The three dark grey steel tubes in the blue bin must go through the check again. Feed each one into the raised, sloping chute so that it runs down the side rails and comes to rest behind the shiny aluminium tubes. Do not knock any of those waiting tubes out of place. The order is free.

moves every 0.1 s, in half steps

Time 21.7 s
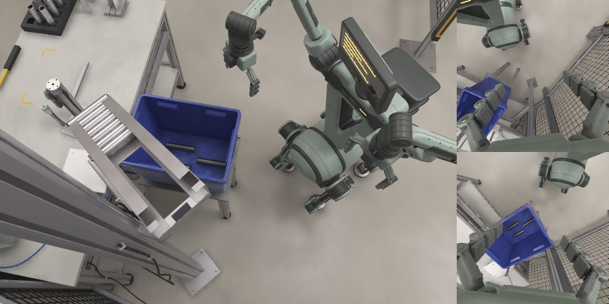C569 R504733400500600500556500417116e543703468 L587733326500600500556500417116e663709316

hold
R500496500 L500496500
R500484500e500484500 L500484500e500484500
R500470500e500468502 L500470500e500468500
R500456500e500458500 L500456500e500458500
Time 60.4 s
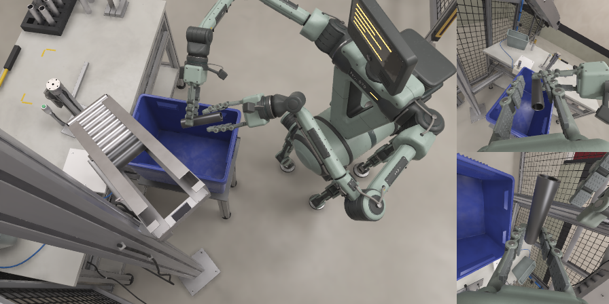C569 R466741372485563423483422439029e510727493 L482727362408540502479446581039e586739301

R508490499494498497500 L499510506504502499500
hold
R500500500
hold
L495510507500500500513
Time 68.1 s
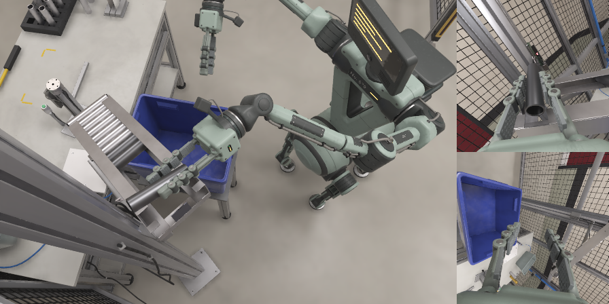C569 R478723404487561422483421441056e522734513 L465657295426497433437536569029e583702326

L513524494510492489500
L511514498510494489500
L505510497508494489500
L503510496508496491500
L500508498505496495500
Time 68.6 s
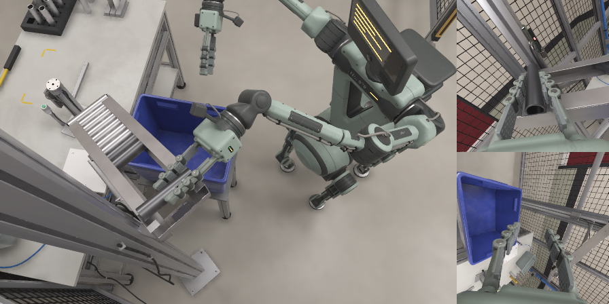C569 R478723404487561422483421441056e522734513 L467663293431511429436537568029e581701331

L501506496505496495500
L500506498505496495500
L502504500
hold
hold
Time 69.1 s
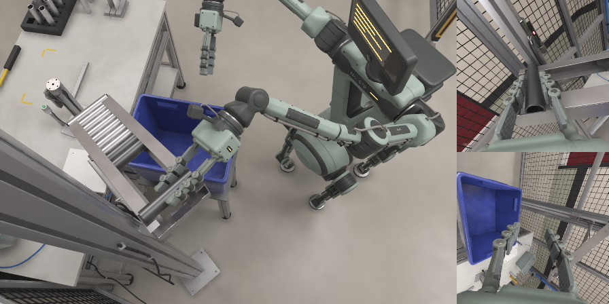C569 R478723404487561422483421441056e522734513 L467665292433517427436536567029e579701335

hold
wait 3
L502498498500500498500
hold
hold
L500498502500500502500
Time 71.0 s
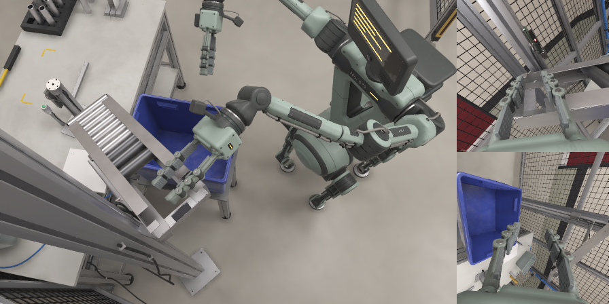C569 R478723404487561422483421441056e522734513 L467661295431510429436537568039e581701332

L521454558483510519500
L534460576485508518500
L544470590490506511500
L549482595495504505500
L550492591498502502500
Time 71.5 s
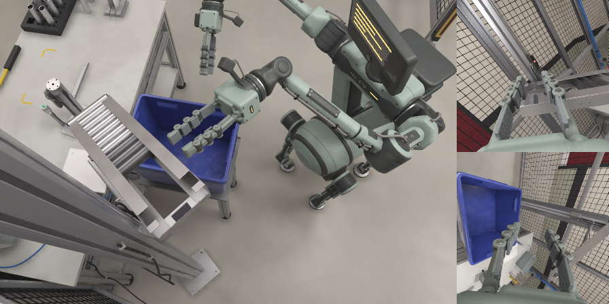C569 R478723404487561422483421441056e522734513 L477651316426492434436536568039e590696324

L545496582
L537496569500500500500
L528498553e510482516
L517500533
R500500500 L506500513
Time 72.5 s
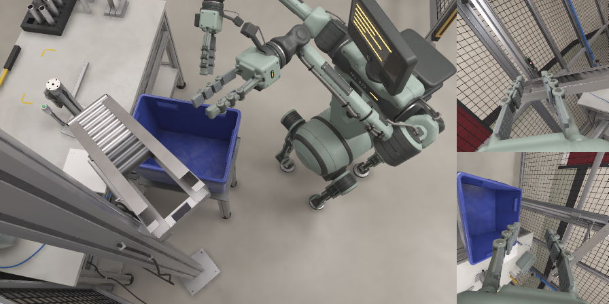C569 R478723404487561422483421441056e522734513 L487651333425492434436536568039e594692326

hold
hold
hold
hold
hold
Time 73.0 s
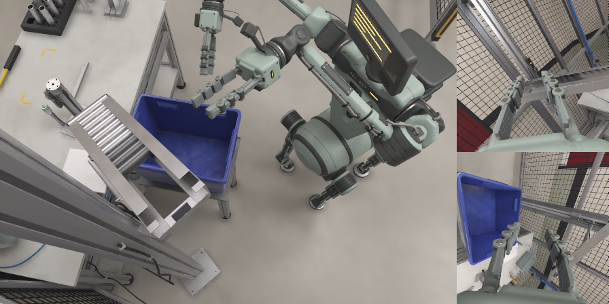C569 R478723404487561422483421441056e522734513 L487651333425492434436536568039e594692326

hold
hold
hold
hold
hold
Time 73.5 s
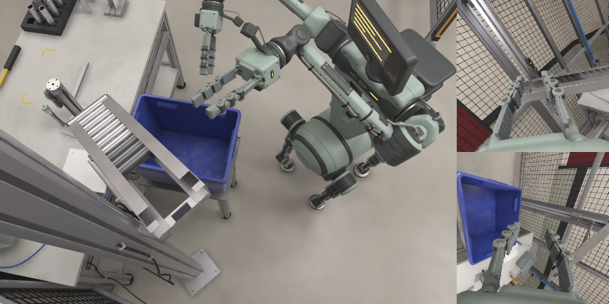C569 R478723404487561422483421441056e522734513 L487651333425492434436536568039e594692326

done
